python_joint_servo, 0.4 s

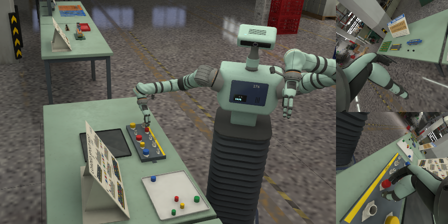R joints -50 30 57 103 129 -102 -49, 41 -560 72, 0 0 -100, 87 49 0, 33, tips 13 16 105, 18 62 106, 4 62 105. L joints 119 58 -77 91 121 -103 91, 522 120 484, 0 0 -100, -100 0 0, 81, tips 13 10 103, 18 -89 104, 3 -90 105. Torso joints 298. Base. Camera 1806 -103 1056, -88 -16 -44, -20 98 4
right.servo_j([-0.868, 0.522, 0.993, 1.792, 2.246, -1.784, -0.847])
right.gripper.move(0.033)
right.move_thumb(0.013, 0.016, 0.105)
right.move_index(0.018, 0.062, 0.106)
right.move_middle(0.004, 0.062, 0.105)
left.servo_j([2.080, 1.019, -1.338, 1.582, 2.106, -1.792, 1.593])
left.gripper.move(0.081)
left.move_thumb(0.013, 0.010, 0.103)
left.move_index(0.018, -0.089, 0.104)
left.move_middle(0.003, -0.090, 0.105)
torso.move(0.298)
base.move(0.000, 0.000, 0.000)

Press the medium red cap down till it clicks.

right.servo_j([-0.833, 0.506, 0.968, 1.749, 2.208, -1.780, -0.887])
left.servo_j([2.081, 1.015, -1.339, 1.579, 2.106, -1.793, 1.594])
